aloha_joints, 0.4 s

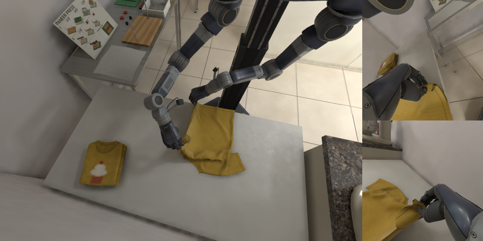R joints 53 46 -52 65 77 -68 -38, 579 -277 182, 0 34 -94, 86 47 17, 0, tips 16 42 122, 21 57 125, 4 57 125, -12 54 122, -27 55 109. L joints -86 23 32 76 5 -58 -25, 264 -266 96, 0 -8 -100, -24 97 -8, 0, tips 15 -42 123, 22 -56 125, 4 -56 125, -12 -51 121, -28 -53 109. Torso joints 685. Base. Camera 825 -191 943, -42 -13 -90, -25 97 -3
[-1.506, 0.407, 0.560, 1.327, 0.087, -1.008, -0.435, 0.00, 0.015, -0.042, 0.123, 0.022, -0.056, 0.125, 0.004, -0.056, 0.125, -0.012, -0.051, 0.121, -0.028, -0.053, 0.109, 0.930, 0.796, -0.906, 1.134, 1.336, -1.183, -0.664, 0.00, 0.016, 0.042, 0.122, 0.021, 0.057, 0.125, 0.004, 0.057, 0.125, -0.012, 0.054, 0.122, -0.027, 0.055, 0.109, 0.685, 0.000, 0.000, 0.000]

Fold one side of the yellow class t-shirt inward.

[-1.485, 0.423, 0.552, 1.256, 0.097, -0.975, -0.478, 0.00, 0.017, -0.052, 0.119, 0.021, -0.049, 0.123, 0.004, -0.054, 0.123, -0.012, -0.051, 0.121, -0.028, -0.053, 0.109, 0.932, 0.791, -0.959, 1.128, 1.301, -1.133, -0.671, 0.00, 0.017, 0.049, 0.120, 0.021, 0.052, 0.123, 0.004, 0.055, 0.124, -0.012, 0.054, 0.122, -0.027, 0.055, 0.109, 0.684, 0.000, 0.000, 0.000]
